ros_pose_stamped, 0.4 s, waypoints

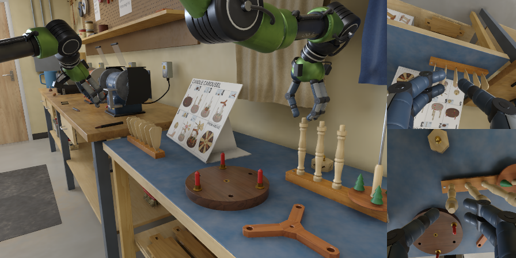R 678 -259 204, 0 0 -100, -22 -98 0, 34, tips 0 -26 145, 12 25 147, -12 25 147. L 358 309 232, 50 3 -87, -1 100 3, 17, tips 0 18 146, 12 -17 146, -12 -17 146. Base. Camera -72 -590 361, 68 69 -24, 71 -70 -3
right_pose: {position: {x: 0.6776, y: -0.2592, z: 0.2039}, orientation: {x: -0.994, y: 0.112, z: 0.001, w: 0.002}}
right_gripper: {position: 0.0345}
right_thumb: {thumb_x: 0.0000, thumb_y: -0.0263, thumb_z: 0.1454}
right_index: {index_x: 0.0115, index_y: 0.0253, index_z: 0.1466}
right_middle: {middle_x: -0.0115, middle_y: 0.0253, middle_z: 0.1466}
left_pose: {position: {x: 0.3584, y: 0.3086, z: 0.2321}, orientation: {x: 0.001, y: 0.966, z: 0.016, w: 0.258}}
left_gripper: {position: 0.0175}
left_thumb: {thumb_x: 0.0000, thumb_y: 0.0178, thumb_z: 0.1457}
left_index: {index_x: 0.0115, index_y: -0.0168, index_z: 0.1464}
left_middle: {middle_x: -0.0115, middle_y: -0.0168, middle_z: 0.1464}
base: {forward: 0.0000, left: 0.0000, turn_left: 0.000}

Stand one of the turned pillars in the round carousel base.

right_pose: {position: {x: 0.6784, y: -0.2594, z: 0.1769}, orientation: {x: -0.993, y: 0.114, z: 0.001, w: 0.001}}
right_gripper: {position: 0.0353}
right_thumb: {thumb_x: 0.0000, thumb_y: -0.0270, thumb_z: 0.1456}
right_index: {index_x: 0.0115, index_y: 0.0257, index_z: 0.1467}
right_middle: {middle_x: -0.0115, middle_y: 0.0257, middle_z: 0.1467}
left_pose: {position: {x: 0.3588, y: 0.3086, z: 0.2319}, orientation: {x: 0.001, y: 0.966, z: 0.016, w: 0.258}}
left_gripper: {position: 0.0178}
left_thumb: {thumb_x: 0.0000, thumb_y: 0.0181, thumb_z: 0.1458}
left_index: {index_x: 0.0115, index_y: -0.0171, index_z: 0.1465}
left_middle: {middle_x: -0.0115, middle_y: -0.0171, middle_z: 0.1465}
base: {forward: 0.0000, left: 0.0002, turn_left: 0.000}
